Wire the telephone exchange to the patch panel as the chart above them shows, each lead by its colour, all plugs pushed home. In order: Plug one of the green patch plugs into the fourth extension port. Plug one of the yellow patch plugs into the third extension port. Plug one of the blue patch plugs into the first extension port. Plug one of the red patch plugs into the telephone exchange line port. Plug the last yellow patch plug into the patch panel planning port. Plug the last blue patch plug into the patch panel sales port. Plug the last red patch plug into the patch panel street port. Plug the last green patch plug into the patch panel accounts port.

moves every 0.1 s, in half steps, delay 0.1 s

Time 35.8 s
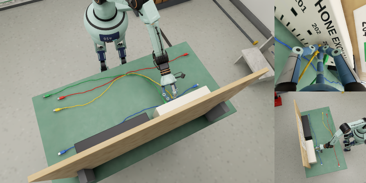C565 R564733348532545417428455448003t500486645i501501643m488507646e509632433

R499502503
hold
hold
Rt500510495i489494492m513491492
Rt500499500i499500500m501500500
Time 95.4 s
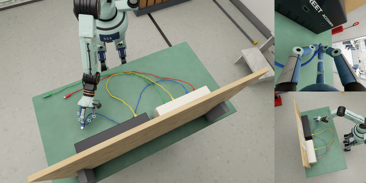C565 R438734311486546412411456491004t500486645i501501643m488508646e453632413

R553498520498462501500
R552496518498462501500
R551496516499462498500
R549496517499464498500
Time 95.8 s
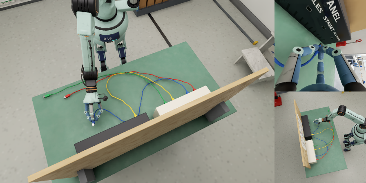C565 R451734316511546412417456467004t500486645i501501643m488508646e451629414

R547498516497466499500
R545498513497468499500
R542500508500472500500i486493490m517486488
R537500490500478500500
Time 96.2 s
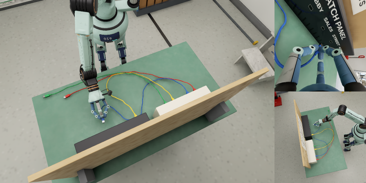C565 R462733320533545417427456447004t500486645i501501643m488508646e450629415

R534502474500484500500
R524504472
R513504477
R505500488
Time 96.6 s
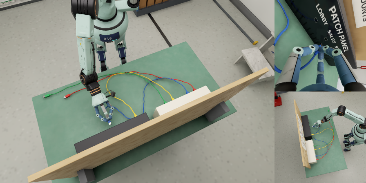C565 R470734316542546422434456439004t500486645i501501643m488508646e451633413

hold
R500500500
hold
R501500497497500499500t500513493m517485487
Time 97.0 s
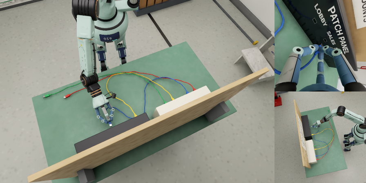C565 R470734314542546421434456439004t500486645i501501643m488508646e451633412

R503498492496498497500
R504498487495498498500
R506498486494498496500
R508498485494500496500
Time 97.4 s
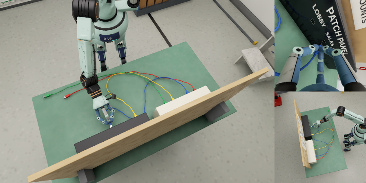C565 R471734312543542421434455440004t500486645i501501643m488508646e451635412

R506498486
R507500487
R506500490
R504500491
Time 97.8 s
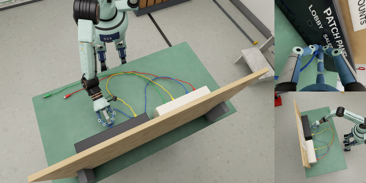C565 R473733309544540420433454441004t500486645i501501643m488508646e451637411

R504500491
R504500491
R505500493i487494491m517485487
hold
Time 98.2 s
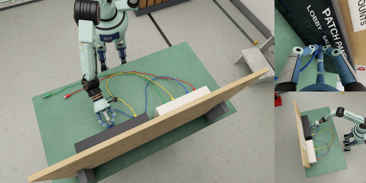C565 R473733308544540420434454441004t500486646i501500643m488508646e452638410

hold
R505502488t499517491i484493488m520484484
R509502482t499520489i481491485m523482481
R509504482t499520489m524482481
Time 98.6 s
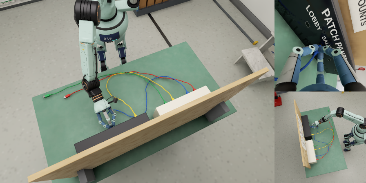C565 R474733307544540420433454441003t500486646i501500643m488507645e452639410

R510506479t499520489
R511506481i482492486
hold
R504504495t500520488i481489483m525486482
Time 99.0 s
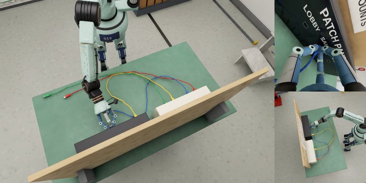C565 R474733305544540420433454441003t500486646i500500642m488507645e452640410

R500502500
R501502502
R501502502
hold
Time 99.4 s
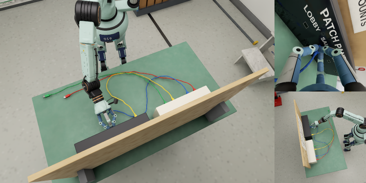C565 R474733306544540419433454441003t500486645i500500643m488508645e452639410

hold
Rt500510495i489494492m513491492
Rt500499500i499500500m501500500
Rt500498500i502501500m498501500
Rt500496500i504502500m497501500
hold
R500500500
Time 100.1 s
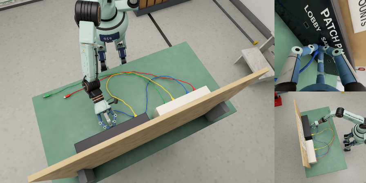C565 R474733306544540420433454441008t500484645i502502643m486510646e452639410

Rt500502500m499500500
hold
R496490506
R490476516i503501501
R482468530500504500500t500497500i510506502m499500500
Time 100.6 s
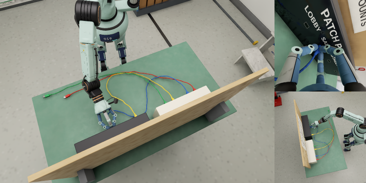C565 R474732306544540420433454441010t500484645i504503643m484510646e452638410

R473468539500512500500t500496501i511507503
R465480545502522499500i509506502m498500500
R459494546502530499500t500498501i506503502m499500501
R456504545502534499500
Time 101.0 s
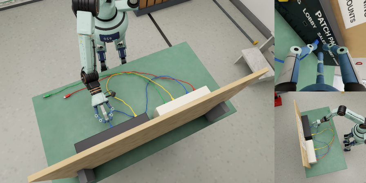C565 R468726314536540416428455447021t500481646i514509646m483510646e452628415

R454508546503536501500
R454508546503538501500
R454506546503538501500
R452506547503538501500
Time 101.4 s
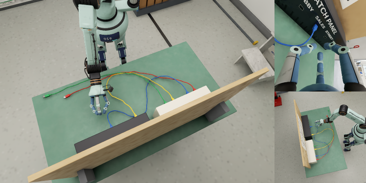C565 R458727325513542410416456467024t500480647i517510647m483510647e454623418

R454508546502538499500m499500500
R454510546502538499500
R454508546501538502500
R454506546501538502500
